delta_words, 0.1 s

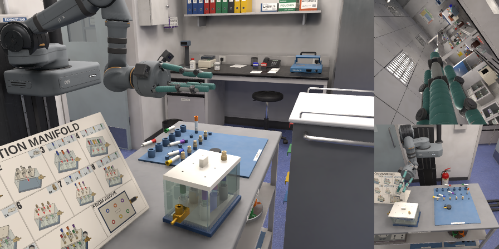R 45 159 806, 86 0 -51, -1 100 -2, 25. Base. Camera 509, -1 31 95, 100 3 0

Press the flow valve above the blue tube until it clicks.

R left 2 down 1 near 5 tipaway 0 B501454501
